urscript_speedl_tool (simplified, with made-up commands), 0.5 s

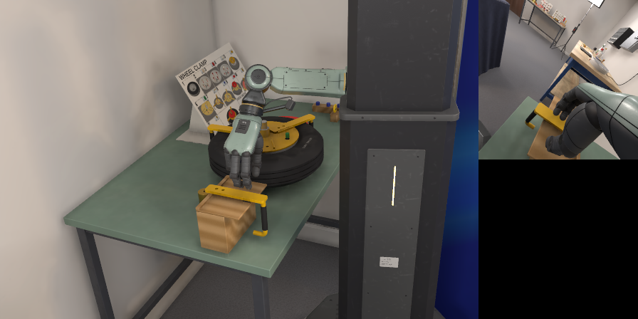R -30 732 1258, 1 100 1, -47 1 -88, 45, tips 20 24 149, 31 88 150, 8 88 150, -13 49 79. Base. Camera 1647, -4 47 88, 100 8 0

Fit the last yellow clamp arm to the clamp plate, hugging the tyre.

speedl(in_tool([0.007, 0.048, 0.002, 0.01, 0.01, -0.04]), a=5)
rq_move(155)
set_thumb([0.000, 0.000, 0.000])
set_index([0.000, 0.000, 0.000])
set_middle([0.000, 0.000, 0.000])
set_ring([0.000, 0.000, 0.000])
set_base([0.000, 0.000, 0.000])
